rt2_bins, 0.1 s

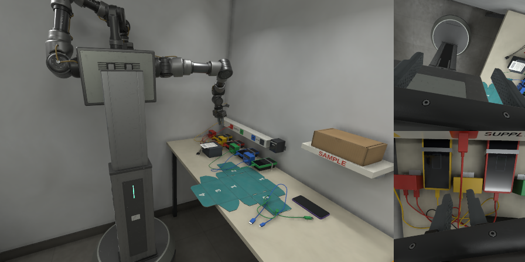R 194 -763 186, 7 -29 -95, -97 -25 0, 24. L 260 -58 639, 0 0 -100, 0 -100 0, 110. Base. Camera -1141 95 653, 85 -41 -32, -42 -91 3

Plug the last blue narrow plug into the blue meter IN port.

0 128 140 124 127 128 160 207 128 128 128 128 128 128 0 128 128 128
